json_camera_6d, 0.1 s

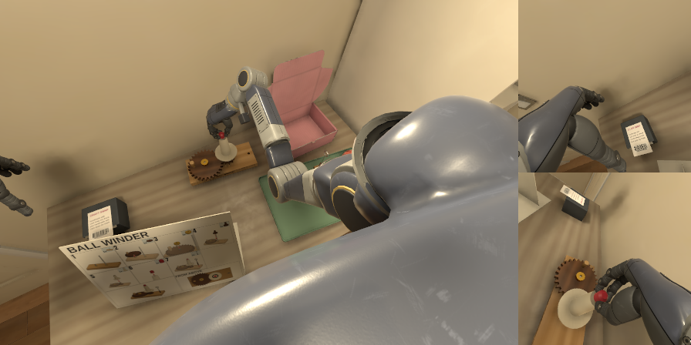R -136 -140 753, -2 47 88, -100 5 -5, 6, tips 15 34 124, 26 59 124, 5 51 122, -10 43 56, -22 42 51. L -502 34 441, 0 47 88, 55 74 -40, 96, tips 15 12 123, 21 -106 124, 4 -106 125, -13 -107 122, -28 -104 102. Base. Head -33 62. Camera 796, 0 -47 -88
{"right": {"position": [-0.136, -0.140, 0.753], "rotation": [0.071, 0.882, -0.466, -0.997, 0.053, -0.051], "gripper": 0.006, "thumb": [0.015, 0.034, 0.124], "index": [0.026, 0.059, 0.124], "middle": [0.005, 0.051, 0.122], "ring": [-0.010, 0.043, 0.056], "little": [-0.022, 0.042, 0.051]}, "left": {"position": [-0.502, 0.034, 0.441], "rotation": [0.838, -0.481, 0.256, 0.545, 0.739, -0.396], "gripper": 0.096, "thumb": [0.015, 0.012, 0.123], "index": [0.021, -0.106, 0.124], "middle": [0.004, -0.106, 0.125], "ring": [-0.013, -0.107, 0.122], "little": [-0.028, -0.104, 0.102]}, "base": [0.000, 0.000, 0.000], "head": [-0.577, 1.081]}

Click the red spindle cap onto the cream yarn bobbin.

{"right": {"position": [-0.136, -0.135, 0.758], "rotation": [0.074, 0.876, -0.476, -0.997, 0.064, -0.037], "gripper": 0.000, "thumb": [0.020, 0.072, 0.104], "index": [0.020, 0.040, 0.117], "middle": [0.005, 0.040, 0.115], "ring": [-0.010, 0.042, 0.056], "little": [-0.021, 0.042, 0.051]}, "left": {"position": [-0.504, 0.032, 0.443], "rotation": [0.838, -0.481, 0.257, 0.545, 0.738, -0.398], "gripper": 0.096, "thumb": [0.015, 0.012, 0.123], "index": [0.021, -0.106, 0.124], "middle": [0.004, -0.106, 0.125], "ring": [-0.013, -0.107, 0.122], "little": [-0.028, -0.104, 0.102]}, "base": [0.000, 0.000, 0.000], "head": [-0.576, 1.081]}
